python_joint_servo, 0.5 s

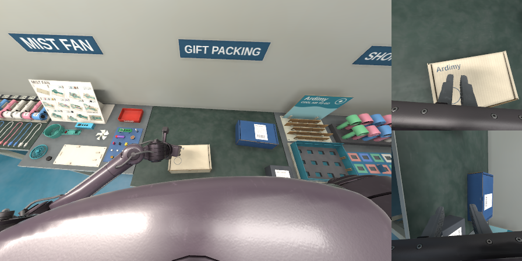R joints -21 75 -95 105 79 -4 -26, 148 -362 958, 80 5 -60, 60 -7 79, 44. L joints 7 41 -46 117 -36 -55 77, 394 71 988, 41 -26 -88, -34 -93 12, 12. Torso joints 946. Base. Head -6 60. Camera 118 -8 1640, 49 -5 -87, -10 -99 0
right.servo_j([-0.371, 1.302, -1.653, 1.839, 1.386, -0.071, -0.448])
right.gripper.move(0.044)
left.servo_j([0.120, 0.720, -0.806, 2.038, -0.624, -0.956, 1.345])
left.gripper.move(0.012)
torso.move(0.946)
base.move(0.000, 0.000, 0.000)
head.move(-0.100, 1.051)

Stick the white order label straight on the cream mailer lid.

right.servo_j([-0.934, 1.012, -0.968, 1.427, 1.460, 0.270, -0.295])
left.servo_j([0.169, 0.552, -0.665, 1.958, -1.063, -1.010, 1.591])
head.move(-0.099, 1.050)
